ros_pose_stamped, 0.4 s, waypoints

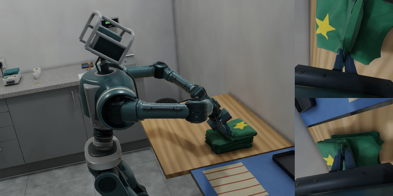R 581 -94 114, 51 6 -86, -86 1 -51, 7. L 582 33 113, 51 -5 -86, -86 1 -51, 7. Base. Camera -27 -1456 970, 15 91 -39, 97 -20 -11
right_pose: {position: {x: 0.5814, y: -0.0935, z: 0.1137}, orientation: {x: -0.685, y: 0.678, z: -0.167, w: 0.205}}
right_gripper: {position: 0.0073}
left_pose: {position: {x: 0.5820, y: 0.0329, z: 0.1129}, orientation: {x: -0.676, y: 0.688, z: -0.202, w: 0.169}}
left_gripper: {position: 0.0072}
base: {forward: 0.0000, left: 0.0000, turn_left: 0.000}

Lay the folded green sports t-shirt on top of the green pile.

right_pose: {position: {x: 0.5754, y: -0.0929, z: 0.1039}, orientation: {x: -0.687, y: 0.680, z: -0.161, w: 0.197}}
right_gripper: {position: 0.0043}
left_pose: {position: {x: 0.5768, y: 0.0330, z: 0.1039}, orientation: {x: -0.677, y: 0.691, z: -0.193, w: 0.163}}
left_gripper: {position: 0.0042}
